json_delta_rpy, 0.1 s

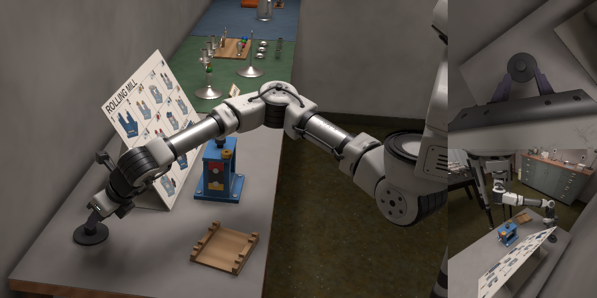R 880 152 64, 58 -8 -81, -14 -99 -1, 47. Base. Camera 227 910 788, 36 -79 -49, -91 -42 1

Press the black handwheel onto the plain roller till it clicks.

{"arm": {"position": {"x": 0.4, "y": 0.6, "z": -0.6}, "rotation": {"roll": 0.0, "pitch": -0.2, "yaw": 0.2}}}
